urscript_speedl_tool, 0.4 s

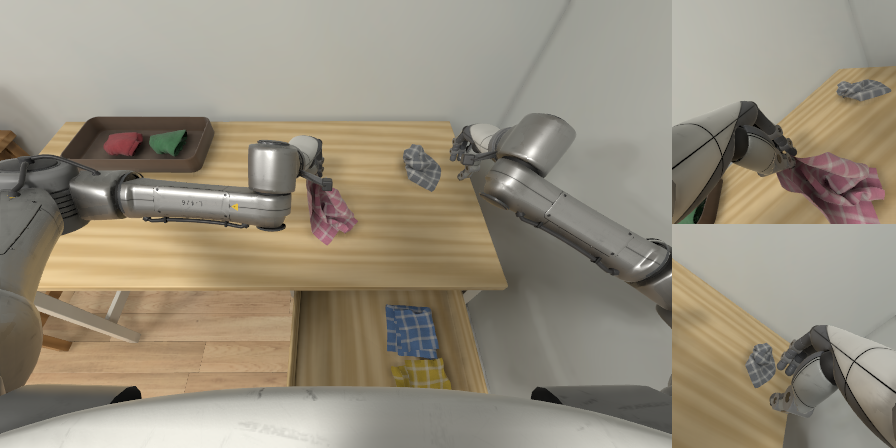R 288 476 484, 0 99 17, 0 -17 99, 36, tips 14 25 134, 25 77 135, 7 77 135, -11 77 131. L -52 500 480, 6 97 23, -21 24 -95, 0, tips 17 -43 135, 27 -56 136, 6 -54 137, -11 -52 132. Base. Head 0 56. Camera 1518, 0 83 56, 100 0 0

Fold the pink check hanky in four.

speedl(in_tool([0.001, 0.000, 0.000, 0.00, 0.00, 0.00]), a=5) # right
rq_move(167) # right
set_thumb([0.000, 0.000, 0.000]) # right
set_index([0.000, 0.000, 0.000]) # right
set_middle([0.000, 0.000, 0.000]) # right
set_ring([0.000, 0.000, 0.000]) # right
speedl(in_tool([-0.119, 0.025, 0.036, -0.05, -0.02, -0.08]), a=5) # left
rq_move(255) # left
set_thumb([0.000, 0.000, 0.000]) # left
set_index([0.000, 0.000, 0.000]) # left
set_middle([0.000, 0.000, 0.000]) # left
set_ring([0.000, 0.000, 0.000]) # left
set_base([0.000, 0.000, 0.000])
set_head([0.00, 0.00])
